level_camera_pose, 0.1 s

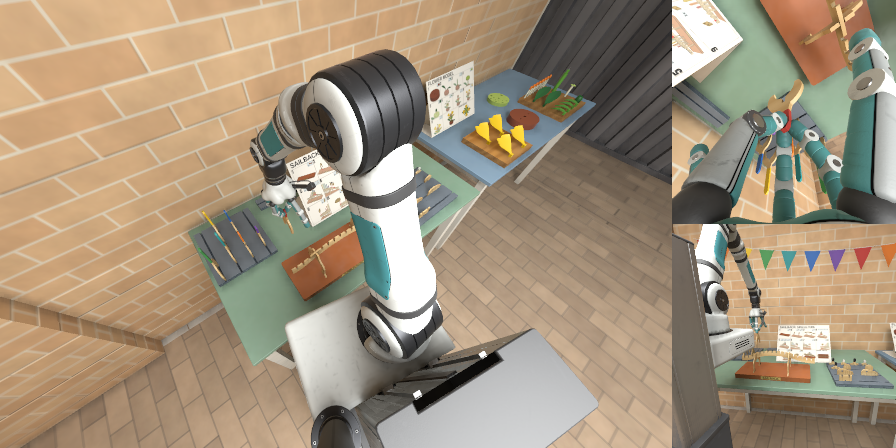R -173 645 493, -2 100 1, -81 -1 -59, 3, tips 0 -8 147, 94 -31 143, 7 9 147, -6 8 147, -100 -32 140. Base. Camera 913, 0 83 56, 100 0 0
R457661373498600501419499441003t500500500i500500500m500500500r500500500l500500500 B500500500

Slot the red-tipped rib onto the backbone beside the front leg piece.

R471661365499600501419500441000t500515491i497501501m492490492r509485489
